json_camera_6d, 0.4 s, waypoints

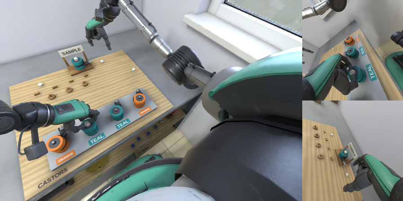R -241 -263 563, -8 54 84, -97 -23 5, 49, tips 15 3 126, 15 90 126, 6 44 74, -10 40 66, -21 39 59. L -230 87 431, -7 55 83, -70 57 -43, 7, tips 18 -31 106, 18 -62 108, 7 -45 62, -10 -42 56, -22 -42 51. Base. Camera 498, 7 -54 -84
{"right": {"position": [-0.241, -0.263, 0.563], "rotation": [-0.221, 0.808, -0.547, -0.972, -0.229, 0.055], "gripper": 0.049, "thumb": [0.015, 0.003, 0.126], "index": [0.015, 0.090, 0.126], "middle": [0.006, 0.044, 0.074], "ring": [-0.010, 0.040, 0.066], "little": [-0.021, 0.039, 0.059]}, "left": {"position": [-0.230, 0.087, 0.431], "rotation": [0.711, 0.616, -0.341, -0.700, 0.568, -0.434], "gripper": 0.007, "thumb": [0.018, -0.031, 0.106], "index": [0.018, -0.062, 0.108], "middle": [0.007, -0.045, 0.062], "ring": [-0.010, -0.042, 0.056], "little": [-0.022, -0.042, 0.051]}, "base": [0.000, 0.000, 0.000]}

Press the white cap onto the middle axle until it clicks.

{"right": {"position": [-0.259, -0.273, 0.590], "rotation": [-0.502, 0.703, -0.504, -0.861, -0.465, 0.208], "gripper": 0.034, "thumb": [0.015, 0.013, 0.112], "index": [0.016, 0.073, 0.107], "middle": [0.006, 0.044, 0.074], "ring": [-0.010, 0.040, 0.066], "little": [-0.021, 0.039, 0.059]}, "left": {"position": [-0.234, 0.070, 0.410], "rotation": [0.723, 0.604, -0.335, -0.687, 0.578, -0.440], "gripper": 0.017, "thumb": [0.018, -0.025, 0.107], "index": [0.017, -0.069, 0.107], "middle": [0.007, -0.043, 0.069], "ring": [-0.010, -0.041, 0.060], "little": [-0.022, -0.041, 0.054]}, "base": [0.000, 0.000, 0.000]}
